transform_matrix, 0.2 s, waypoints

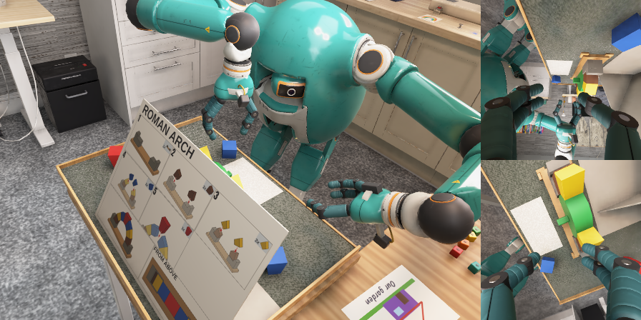R 435 28 172, 8 -2 -100, 82 -57 7, 64, tips 0 -41 146, 12 40 147, -12 40 147. L 470 305 155, -24 -81 -53, 96 -28 0, 52, tips 0 35 145, 12 -34 146, -12 -34 146. Base. Camera 995 424 648, -65 -41 -64, -58 81 8
right matrix: 0.573 0.816 0.077 0.435 0.819 -0.573 -0.017 0.028 0.030 0.073 -0.997 0.172; gripper: 0.064; thumb: 0.000 -0.041 0.146; index: 0.012 0.040 0.147; middle: -0.012 0.040 0.147
left matrix: 0.152 0.960 -0.235 0.470 0.511 -0.280 -0.813 0.305 -0.846 0.003 -0.533 0.155; gripper: 0.052; thumb: 0.000 0.035 0.145; index: 0.012 -0.034 0.146; middle: -0.012 -0.034 0.146
base: 0.000 0.000 0.000

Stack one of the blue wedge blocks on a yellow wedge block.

right matrix: 0.648 0.756 0.092 0.391 0.757 -0.653 0.036 -0.001 0.087 0.047 -0.995 0.144
left matrix: 0.152 0.960 -0.235 0.470 0.510 -0.280 -0.814 0.305 -0.847 0.004 -0.532 0.155; gripper: 0.053; thumb: 0.000 0.036 0.145
